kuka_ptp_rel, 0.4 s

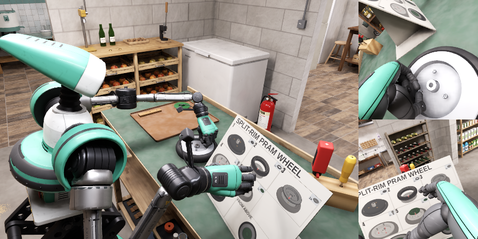R joints -15 36 76 139 79 -77 61, 375 -433 1058, 64 52 -56, 68 -73 9, 96, tips 15 -12 123, 21 106 124, 4 106 125, -13 107 122, -28 104 102. L joints 92 5 -77 46 107 -74 -64, 602 -69 844, 0 0 -100, 16 99 0, 0, tips 17 -34 106, 19 -54 108, 7 -44 69, -10 -41 61, -21 -40 55. Torso joints 172. Base. Camera -52 -812 1523, 50 72 -48, 82 -57 0

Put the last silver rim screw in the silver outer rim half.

R: PTP_REL {A1 0.00, A2 -0.03, A3 0.03, A4 0.05, A5 0.01, A6 -0.02, A7 0.01}
L: PTP_REL {A1 -0.01, A2 0.08, A3 -0.01, A4 0.13, A5 0.01, A6 0.03, A7 0.04}
L: GRIP(5.0)
L: SET_thumb({thumb_x 0.0, thumb_y 2.0, thumb_z 0.4})
L: SET_index({index_x -1.0, index_y -3.2, index_z -0.1})
